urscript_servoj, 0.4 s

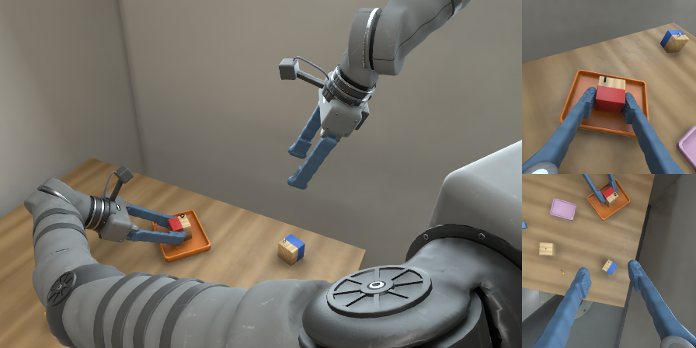R joints 131 20 -118 125 109 -60 63, 437 5 257, 34 19 -92, 80 -58 17, 60. L joints 57 27 -53 39 -99 102 -131, 635 174 27, -9 -82 -57, -99 11 0, 38. Camera -35 401 672, 68 -45 -58, -54 -84 3
servoj([2.2811, 0.3440, -2.0597, 2.1842, 1.9053, -1.0544, 1.0940]) # right
rq_move(133) # right
servoj([0.9949, 0.4676, -0.9298, 0.6751, -1.7323, 1.7799, -2.2914]) # left
rq_move(176) # left

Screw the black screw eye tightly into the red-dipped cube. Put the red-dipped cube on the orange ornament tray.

servoj([2.2808, 0.3443, -2.0598, 2.1835, 1.9055, -1.0545, 1.0931]) # right
servoj([0.9921, 0.4723, -0.9284, 0.6890, -1.7339, 1.7732, -2.2810]) # left
rq_move(149) # left
